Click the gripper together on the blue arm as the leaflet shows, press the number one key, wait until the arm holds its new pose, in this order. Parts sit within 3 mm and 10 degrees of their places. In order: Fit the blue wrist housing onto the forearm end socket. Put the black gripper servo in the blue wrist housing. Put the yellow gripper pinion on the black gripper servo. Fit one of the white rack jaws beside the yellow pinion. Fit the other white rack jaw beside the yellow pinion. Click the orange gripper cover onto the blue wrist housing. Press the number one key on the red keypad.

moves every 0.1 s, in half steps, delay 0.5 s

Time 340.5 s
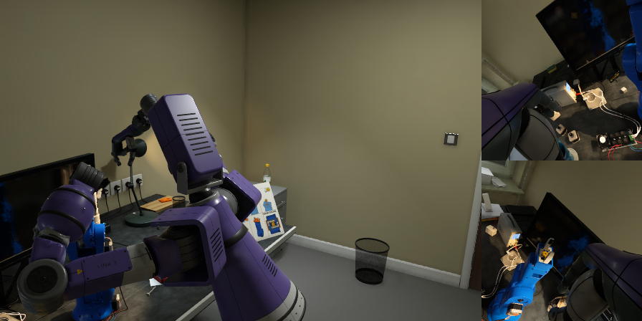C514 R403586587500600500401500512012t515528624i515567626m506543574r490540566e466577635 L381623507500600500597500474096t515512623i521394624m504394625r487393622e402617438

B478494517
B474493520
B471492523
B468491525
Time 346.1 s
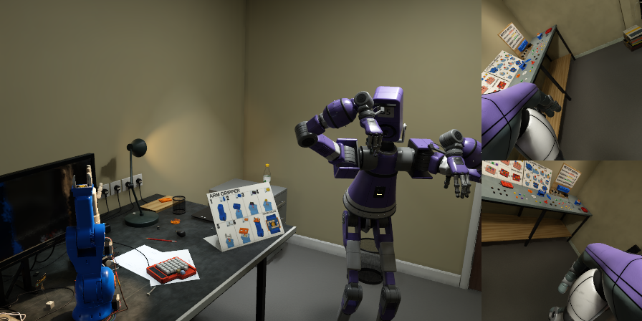C514 R640586645500600500510500400012t515528624i515567626m506543574r490540566e579577694 L723623640500600500504500600096t515512623i521394624m504394625r487393622e786618672

B475493519
B479494517
B482495514
B485496512
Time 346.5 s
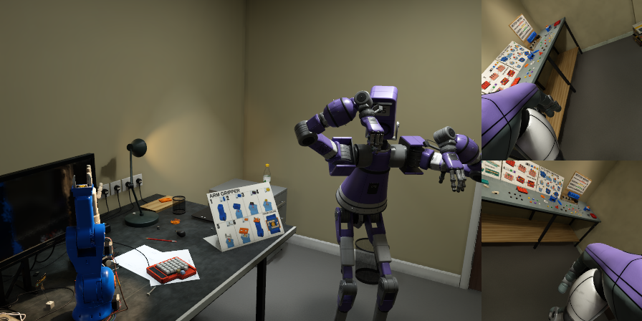C514 R645586656500600500518500402012t515528624i515567626m506543574r490540566e580577701 L728623659500600500496500600096t515512623i521394624m504394625r487393622e788618697

B489497509
B493498506
B496499503
B497499500
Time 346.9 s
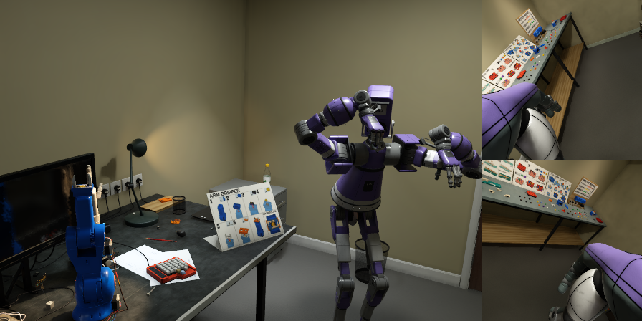C514 R648586664500600500523500403012t515528624i515567626m506543574r490540566e581577706 L731623672500600500490500600096t515512623i521394624m504394625r487393622e788617713

B493498496
B486495490
B477492485
B469489481
